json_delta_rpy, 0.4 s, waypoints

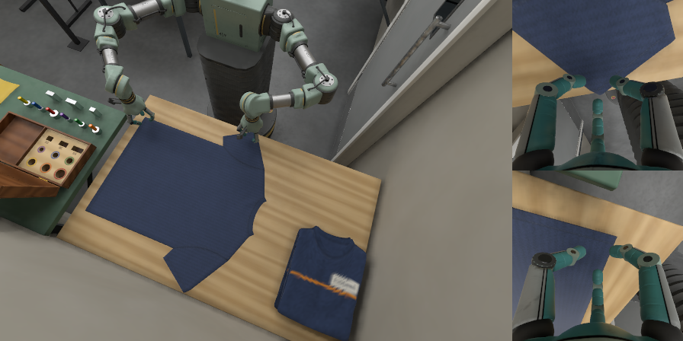R 584 -248 851, 0 0 -100, -97 25 0, 42, tips 0 -29 147, 25 14 147, -25 15 147. L 471 247 849, 0 0 -100, 29 -96 0, 41, tips 0 29 146, 25 -14 147, -25 -14 146. Base. Camera 956 416 1822, -32 -8 -94, -36 93 4

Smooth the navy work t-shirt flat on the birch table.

{"right": {"position": {"x": -1.1, "y": -1.9, "z": -35.9}, "thumb": {"thumb_x": 0.0, "thumb_y": -0.2, "thumb_z": 0.4}, "index": {"index_x": 0.4, "index_y": 0.1, "index_z": 0.1}, "middle": {"middle_x": -0.7, "middle_y": -0.6, "middle_z": 0.1}}, "left": {"position": {"x": 1.0, "y": -0.9, "z": -33.9}, "rotation": {"roll": 0.0, "pitch": 0.2, "yaw": 0.0}, "thumb": {"thumb_x": 0.0, "thumb_y": -0.3, "thumb_z": -0.1}, "index": {"index_x": 0.6, "index_y": 0.2, "index_z": -0.4}, "middle": {"middle_x": -0.4, "middle_y": -0.1, "middle_z": 0.1}}, "base": {"forward": 0.1, "left": 0.1, "turn_left": 0.0}}
